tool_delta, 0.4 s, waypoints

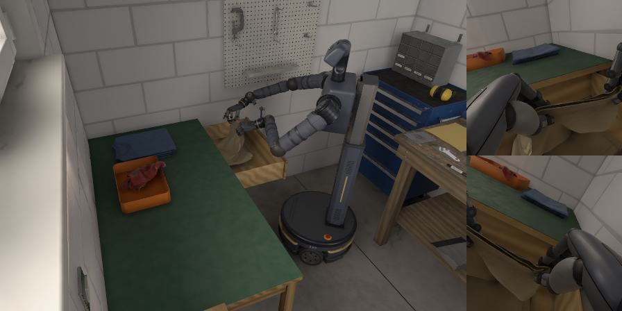R -6 1137 2014, -25 89 -38, -85 -39 -35, 0, tips 14 33 125, 21 48 125, 2 48 127, -12 47 121, -28 88 110. L 44 1136 1893, -51 79 36, 85 39 35, 0, tips 15 -37 125, 22 -51 126, 3 -49 126, -13 -47 121, -27 -49 109. Base. Camera 1333, 0 58 82, 100 -1 0

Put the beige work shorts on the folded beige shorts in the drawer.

R492424531522499506500t505536483i498481490m503490494r500501500l500501500 L483576528480497488500t504465483i496521490m502511494r500500500l500500500
